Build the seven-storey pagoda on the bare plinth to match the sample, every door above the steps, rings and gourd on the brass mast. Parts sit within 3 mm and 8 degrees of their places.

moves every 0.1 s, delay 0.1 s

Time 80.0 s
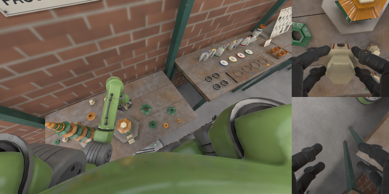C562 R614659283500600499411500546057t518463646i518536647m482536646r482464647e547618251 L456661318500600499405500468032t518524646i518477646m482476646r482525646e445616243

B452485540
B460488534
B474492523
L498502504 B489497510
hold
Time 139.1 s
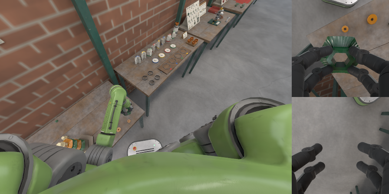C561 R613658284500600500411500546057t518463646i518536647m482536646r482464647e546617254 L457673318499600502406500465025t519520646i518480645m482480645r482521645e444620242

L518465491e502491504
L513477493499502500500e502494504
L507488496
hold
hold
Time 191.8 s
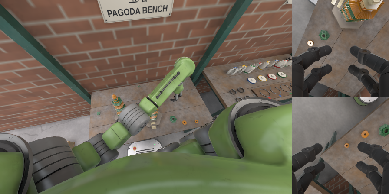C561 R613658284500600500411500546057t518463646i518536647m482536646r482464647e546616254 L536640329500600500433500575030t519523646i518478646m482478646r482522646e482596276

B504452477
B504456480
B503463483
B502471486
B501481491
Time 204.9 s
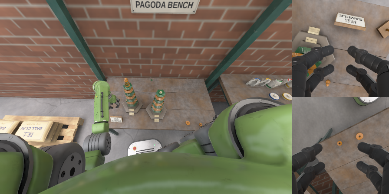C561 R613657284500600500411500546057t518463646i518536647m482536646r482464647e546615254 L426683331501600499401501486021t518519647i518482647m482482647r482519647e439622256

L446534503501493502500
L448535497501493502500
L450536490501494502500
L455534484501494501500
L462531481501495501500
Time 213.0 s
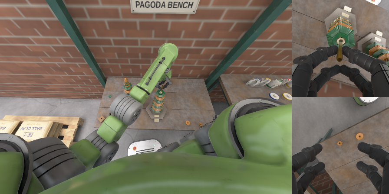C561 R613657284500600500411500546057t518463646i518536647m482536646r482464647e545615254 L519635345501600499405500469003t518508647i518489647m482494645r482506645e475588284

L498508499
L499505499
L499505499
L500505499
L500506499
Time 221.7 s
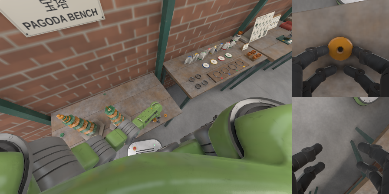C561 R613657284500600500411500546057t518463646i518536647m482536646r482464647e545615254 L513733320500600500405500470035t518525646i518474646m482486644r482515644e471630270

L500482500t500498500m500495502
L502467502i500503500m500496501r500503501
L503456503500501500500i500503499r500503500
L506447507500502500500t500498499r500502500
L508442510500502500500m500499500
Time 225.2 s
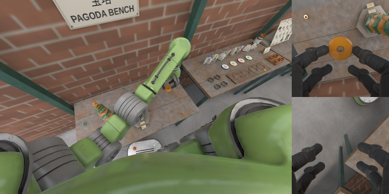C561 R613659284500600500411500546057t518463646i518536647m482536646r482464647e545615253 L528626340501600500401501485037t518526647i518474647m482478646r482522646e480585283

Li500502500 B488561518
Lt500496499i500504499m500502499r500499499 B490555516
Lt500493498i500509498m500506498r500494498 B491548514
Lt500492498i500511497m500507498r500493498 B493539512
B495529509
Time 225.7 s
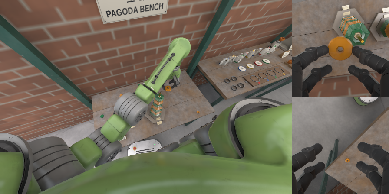C561 R614658284500600500411500546057t518463646i518536647m482536646r482464647e546616254 L529626340501600500401501485036t518525646i518474647m482479645r482521645e482585283

Lt500494499i500509498m500502500r500498500 B497518505
Lt500496499i500507499m500498501r500502501 B498508502
Lt500497499i500506499m500496501r500504501
Li500505499m500495501r500505501
Lt500498499i500504499m500496501r500504501
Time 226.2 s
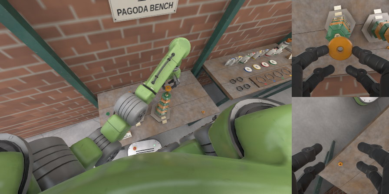C561 R613658284500600500411500546057t518463646i518536647m482536646r482464647e546616254 L528626340501600500401501485036t518526647i518474647m482482645r482518645e481585283

Lt500498500i500503499m500497501r500503501
Lt500496499i500506499m500501500r500499500
Lt500493499i500509498m500505499r500495499
Lm500504499
Lt500495499i500507499r500498500
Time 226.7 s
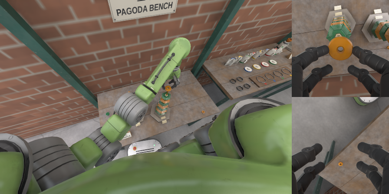C561 R613659284500600500411500546057t518463646i518536647m482536646r482464647e546616254 L528626340501600500401501485036t518526647i518474647m482480645r482520645e481585283

Lt500496499i500506499m500498501r500502501
L499502499t500497499i500505499m500497501r500503501
L501510500i500504499m500496501r500504501
L503518501t500498499
L503516500i500503499
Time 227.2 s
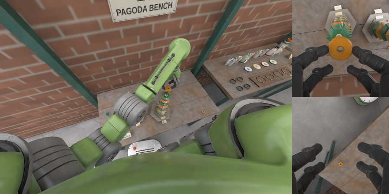C561 R613659284500600500411500546057t518463646i518536647m482536646r482464647e545616254 L529628340501600500401501485036t518526647i518474647m482480646r482520646e481586283

L501510499500500500500m500498500r500502500
L500507499t500498500
L499507499t500497500i500504499m500501500r500499500
L498511499t500495499i500507498m500504499r500496499
L499515499
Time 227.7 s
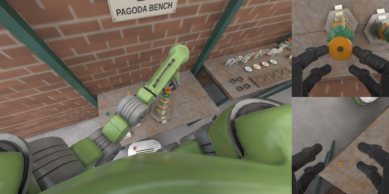C561 R613659284500600500411500546057t518463646i518536647m482536646r482464647e545616254 L530634341501600500401501485037t518526647i518474647m482477646r482523646e481589283

L499520499t500496499i500506499m500501500r500499500
L499521499t500497499i500504499m500499500r500501500
L499520499m500498500r500502500
L500516499t500498499i500503499r500503500
L500509499m500498501
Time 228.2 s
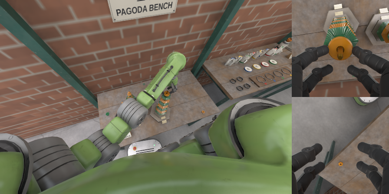C561 R613659284500600500411500546057t518463646i518536647m482536646r482464647e545615253 L529644341500600500401500485036t518526647i518474647m482479645r482521646e480595283

L499503499t500497499i500504499m500499500r500501500
Lt500494499i500508498m500504499r500495499
Lt500492498i500512497m500508498r500492498
Lt500494499i500509498m500505499r500494499
Lt500499499i500503499m500499500r500502500
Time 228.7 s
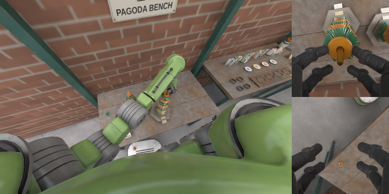C561 R613659284500600500411500546057t518463646i518536647m482536646r482464647e545616254 L530646341501600500401501485035t518525646i518474646m482482645r482519645e480597282

L499499499t500501500i500499500m500494501r500506501
Lt500502500i500498500m500493501r500507501
L500498499t500502500i500498500m500494501r500506501
L500490499t500503500i500497500m500495501r500505501
L499479499t500506500i500494500m500492501r500508501
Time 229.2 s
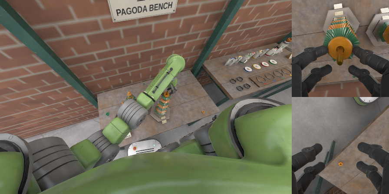C561 R613659284500600500411500546057t518463646i518536647m482536646r482464647e545616254 L530646340501600500401501485040t518527646i518472646m482477645r482523645e480596282

L499469499t500506500i500494500m500490501r500509501
L498465500t500505500r500508500
L492468505m500495500r500505500
L482476511t500500501i500501500m500501500r500499500
L467483519t500495499i500506499m500507499r500493499e487492509
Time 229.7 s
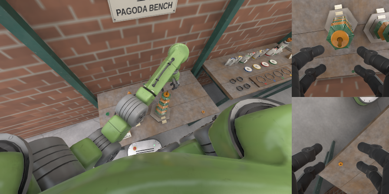C561 R613659284500600500411500546057t518463646i518536647m482536646r482464647e545616254 L528631341501600501401501485053t518534646i518466646m482467647r482534646e480587284

L454488525t500498500i500502500m500502500r500498500e480497512
L443496526t500497500i500504500m500504500r500496500e475501510
L438502524t500501501i500499501m500498501r500502501e472505508
L437509521m500498500
L437514517t500501500
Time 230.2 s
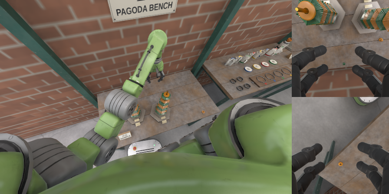C561 R613658284500600500411500546057t518463646i518536647m482536646r482464647e545615253 L504626354501600500401501485046t518531647i518470646m482471647r482529646e469586288

L438520512i500499500e472513499
L438524509r500501500e472512495
Re500499500 L439528505e474518494
L440532501
L443535497
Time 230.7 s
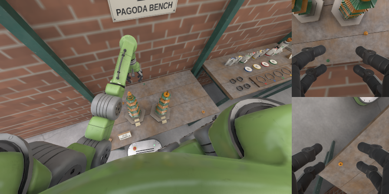C561 R613658284500600500411500546057t518463646i518536647m482536646r482464647e545615253 L470636361501600500401501485048t518532647i518468647m482468646r482532647e454593288

L446537494
L447541491
L449543489
L452545487
L454547485
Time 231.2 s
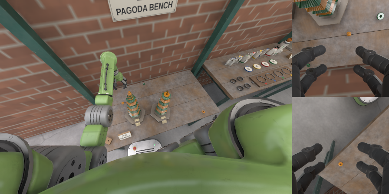C561 R613658284500600500411500546057t518463646i518536647m482536646r482464647e545615254 L441657358501600500401501485048t518532647i518468647m482468646r482532647e442607282

L456548483
L458549482
L460551480
L462551480
L464553479
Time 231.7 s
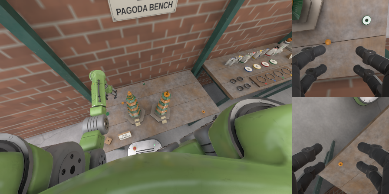C561 R613658284500600500411500546057t518463646i518536647m482536646r482464647e545615254 L418683349501600499401501485048t518532647i518468647m482468646r482532647e434621275

L466553479
L469551479
L473547481
L480537485
L487526489
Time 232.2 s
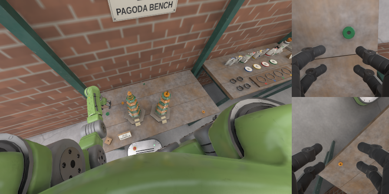C561 R613658284500600500411500546057t518463646i518536647m482536646r482464647e545615254 L400710338501600499401501486048t518532647i518468647m482468646r482532647e429629270

L494513495
L499505498
hold
hold
hold
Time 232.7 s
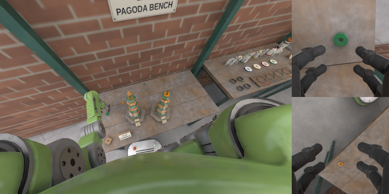C561 R613658284500600500411500546057t518463646i518536647m482536646r482464647e545615254 L396717335501600500401501486048t518532647i518468647m482468646r482532647e427631270

hold
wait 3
L500510500
L500521500500500501500
L500530499
L500533499t500497500i500503500m500502500r500497500
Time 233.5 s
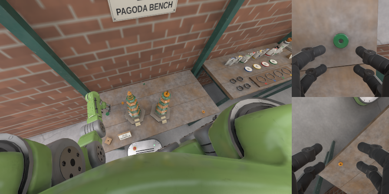C561 R613658284500600500411500546057t518463646i518536647m482536646r482464647e545615254 L396722336500600499401500485048t518532647i518468647m482468646r482532647e427631271

L500528499t500491500i500505500m500508500r500495500
L500519500t500495500i500505500m500510500r500495500
L500510500t500495500i500506500m500505500r500494500
Lt500496500i500506500m500504500r500494500
Lt500499500i500501500m500501500r500499500
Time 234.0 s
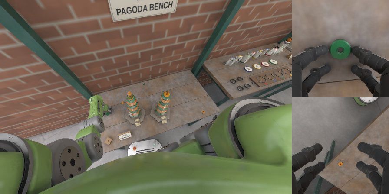C561 R613658284500600500411500546057t518463646i518536647m482536646r482464647e545615253 L396734336500600500401500486036t518525647i518473647m482476646r482526647e424631277

Lt500496498i500507498m500507498r500494498
Lt500492497i500512496m500512496r500489496
Lt500489496i500516495m500514495r500486495
Lt500490497r500490497
Lt500489497i500515496m500506499
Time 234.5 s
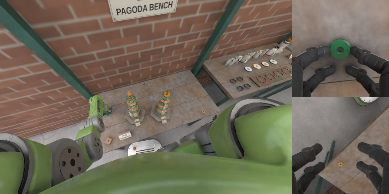C561 R613658284500600500411500546057t518463646i518536647m482536646r482464647e545615253 L396734335500600500401500485031t518523646i518476646m482488643r482515643e424631277

Lm500502500
Lt500491498i500514497m500500501r500500501
L500499499t500493498i500510498m500496502r500504502
L500491499t500495499i500508499m500494503r500506503
L501479501t500496499i500506498m500493502r500507502
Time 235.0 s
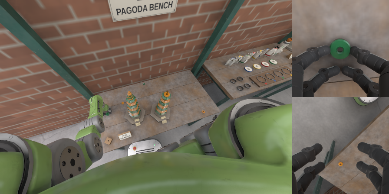C561 R613658284500600500411500546057t518463646i518536647m482536646r482464647e545615254 L396734335500600500401500486031t518522646i518476646m482492643r482511643e424631276

L505465506501501500500t500497500i500505499m500493502r500507502
L510455512500503500500t500497499i500504499
L516448521500504500500t500498499i500503499m500496501r500504501
L521445527500505500500
L524444529499506499500t500496499i500506499m500501500r500499500
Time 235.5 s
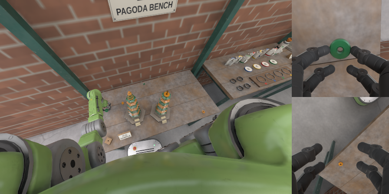C561 R613658284500600500411500546057t518463646i518536647m482536646r482464647e545615254 L400714341499600501401499489032t518523647i518475647m482483645r482520646e429629272

L524443529499507499500t500492498i500510497m500506498r500494498
L524442528499507499500t500490497i500514496m500510497r500490497e505481520
L524442527499507499500i500513496m500507497r500493497
L524441526499507500500t500492498i500512497m500502499r500498499
L524440525499507500500t500494498i500509498m500497501r500503501
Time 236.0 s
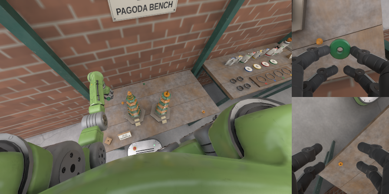C561 R613658284500600500411500546057t518463646i518536647m482536646r482464647e545614254 L413684355499600500400499501030t518522646i518476646m482490643r482512643e432620281

L524440523500507499500t500496499i500507498m500495502r500505502
L523440522500506499500i500505499m500494502r500506502
L522443521499505499500t500497500m500495502r500505502
L521448520499504500500i500504499r500504501
L516460516r500502501
